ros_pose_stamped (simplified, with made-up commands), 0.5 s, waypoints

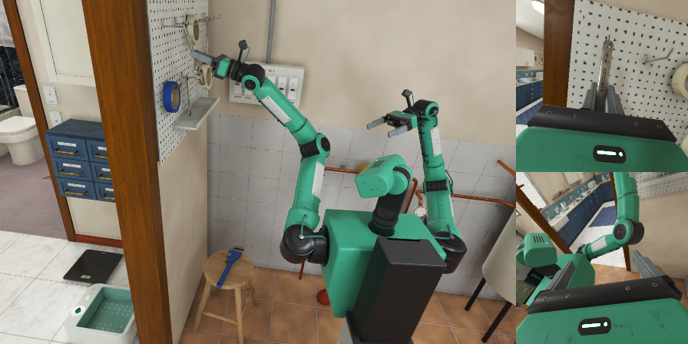R 387 -58 1433, -33 88 -34, 94 31 -13, 110. L 408 630 1648, 13 95 27, 99 -13 -1, 20. Camera -734 441 1837, 87 -4 -48, -1 -100 8
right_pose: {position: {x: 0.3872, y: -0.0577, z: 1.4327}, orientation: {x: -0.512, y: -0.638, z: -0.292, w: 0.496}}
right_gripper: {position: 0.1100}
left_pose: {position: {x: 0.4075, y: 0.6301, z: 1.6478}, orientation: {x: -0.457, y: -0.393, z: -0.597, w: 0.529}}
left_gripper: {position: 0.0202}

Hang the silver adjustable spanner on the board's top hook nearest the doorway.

right_pose: {position: {x: 0.3873, y: -0.0571, z: 1.4327}, orientation: {x: -0.512, y: -0.638, z: -0.293, w: 0.496}}
left_pose: {position: {x: 0.4107, y: 0.6606, z: 1.6380}, orientation: {x: -0.371, y: -0.318, z: -0.652, w: 0.580}}
left_gripper: {position: 0.0004}
